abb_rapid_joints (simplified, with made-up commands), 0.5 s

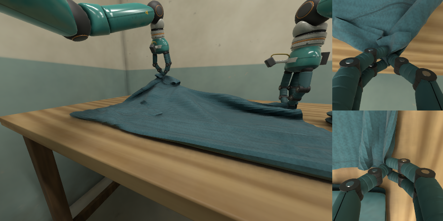R joints 123 33 -76 46 -87 93 -150, 668 -70 55, 0 -1 -100, 98 18 -1, 0, tips 0 -6 146, 12 5 147, -12 6 147. L joints 104 77 -46 74 -103 94 120, 661 413 158, 33 7 -94, -18 98 1, 0, tips 0 8 147, 12 -7 148, -12 -7 148. Torso joints 326. Base. Head 34 15. Camera 165 53 116, 80 55 -26, 57 -82 0
T_ROB_R: MoveAbsJ [122.9,32.6,-76.3,45.5,-86.9,93.3,-150.3], v10, fine, tool0;
T_ROB_R: g_MoveTo 0.0;
T_ROB_R: Set_thumb [0.0,-5.8,146.0];
T_ROB_R: Set_index [11.5,5.5,147.0];
T_ROB_R: Set_middle [-11.5,6.0,146.7];
T_ROB_L: MoveAbsJ [104.0,77.2,-46.3,74.2,-102.9,94.5,119.7], v10, fine, tool0;
T_ROB_L: g_MoveTo 0.0;
T_ROB_L: Set_thumb [0.0,8.0,146.7];
T_ROB_L: Set_index [11.5,-6.9,147.7];
T_ROB_L: Set_middle [-11.5,-6.6,147.6];
Set_torso [325.9];
Set_base [0.0,0.0,0.0];
Set_head [34.5,14.9];

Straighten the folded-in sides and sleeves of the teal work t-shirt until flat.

T_ROB_R: MoveAbsJ [123.0,32.4,-76.3,45.1,-86.9,93.3,-150.5], v10, fine, tool0;
T_ROB_R: Set_thumb [0.0,9.0,138.6];
T_ROB_R: Set_index [11.5,-6.1,141.4];
T_ROB_R: Set_middle [-11.5,-4.9,141.9];
T_ROB_L: MoveAbsJ [103.7,77.3,-46.3,74.4,-103.2,93.7,119.8], v10, fine, tool0;
T_ROB_L: Set_thumb [0.0,-7.6,139.1];
T_ROB_L: Set_index [11.5,6.5,141.8];
T_ROB_L: Set_middle [-11.5,5.7,142.0];
